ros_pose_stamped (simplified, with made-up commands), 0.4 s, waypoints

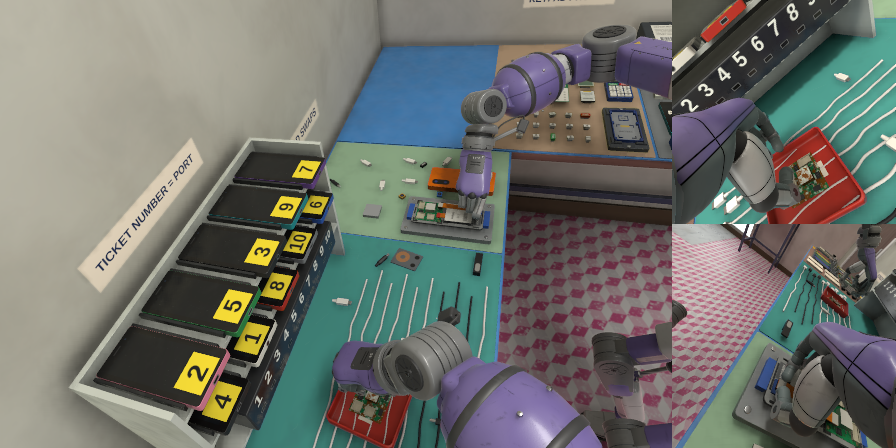R 470 -188 26, 0 3 -100, 9 100 3, 3, tips 18 33 107, 19 57 109, 7 45 62, -11 43 55. L 619 243 62, 0 0 -100, -98 22 0, 12, tips 18 -28 107, 18 -66 108, 6 -44 74, -10 -40 66. Base. Camera 500 504 719, 28 -64 -71, -96 -25 -15
right_pose: {position: {x: 0.4705, y: -0.1884, z: 0.0257}, orientation: {x: 0.045, y: 0.999, z: 0.013, w: 0.001}}
right_gripper: {position: 0.0027}
right_thumb: {thumb_x: 0.0178, thumb_y: 0.0335, thumb_z: 0.1068}
right_index: {index_x: 0.0185, index_y: 0.0569, index_z: 0.1087}
right_middle: {middle_x: 0.0067, middle_y: 0.0454, middle_z: 0.0624}
right_ring: {ring_x: -0.0107, ring_y: 0.0428, ring_z: 0.0555}
left_pose: {position: {x: 0.6193, y: 0.2435, z: 0.0624}, orientation: {x: -0.624, y: 0.781, z: 0.000, w: 0.001}}
left_gripper: {position: 0.0120}
left_thumb: {thumb_x: 0.0176, thumb_y: -0.0278, thumb_z: 0.1066}
left_index: {index_x: 0.0179, index_y: -0.0658, index_z: 0.1077}
left_middle: {middle_x: 0.0065, middle_y: -0.0437, middle_z: 0.0744}
left_ring: {ring_x: -0.0103, ring_y: -0.0399, ring_z: 0.0658}
base: {forward: 0.0000, left: 0.0000, turn_left: 0.000}

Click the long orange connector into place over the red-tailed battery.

right_pose: {position: {x: 0.4705, y: -0.1885, z: 0.0257}, orientation: {x: 0.045, y: 0.999, z: 0.013, w: 0.001}}
right_gripper: {position: 0.0090}
right_thumb: {thumb_x: 0.0175, thumb_y: 0.0283, thumb_z: 0.1068}
right_index: {index_x: 0.0180, index_y: 0.0629, index_z: 0.1088}
right_middle: {middle_x: 0.0067, middle_y: 0.0449, middle_z: 0.0643}
right_ring: {ring_x: -0.0108, ring_y: 0.0424, ring_z: 0.0575}
left_pose: {position: {x: 0.6194, y: 0.2435, z: 0.0624}, orientation: {x: -0.628, y: 0.778, z: 0.000, w: 0.001}}
left_gripper: {position: 0.0119}
left_thumb: {thumb_x: 0.0176, thumb_y: -0.0273, thumb_z: 0.1065}
left_middle: {middle_x: 0.0065, middle_y: -0.0438, middle_z: 0.0746}
left_ring: {ring_x: -0.0103, ring_y: -0.0399, ring_z: 0.0659}
base: {forward: 0.0000, left: 0.0001, turn_left: 0.000}
